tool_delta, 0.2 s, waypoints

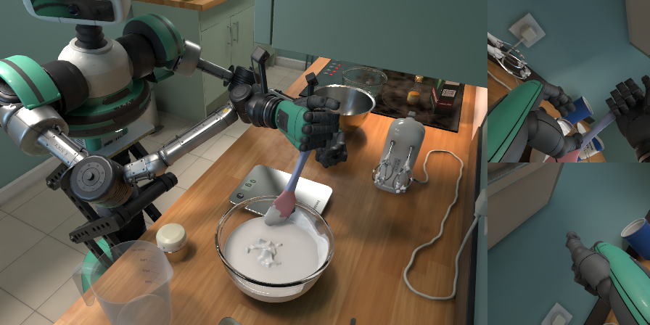R 186 321 542, 99 -1 -12, -12 -19 -97, 0, tips 54 100 78, 23 46 56, 5 45 53, -12 42 46, -29 41 44. L 147 436 608, -49 -10 -87, -87 0 49, 34, tips 15 -22 124, 23 -71 125, 6 -71 125, -10 -40 66, -21 -39 59. Base. Camera 632, 0 61 80, 100 0 0

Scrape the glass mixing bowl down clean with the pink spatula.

R503511497500501501500t500500500i501502500m500503500r500502499l499501500 L500500500t500500500i500501500m500500500r500500500l500500500 B500500500
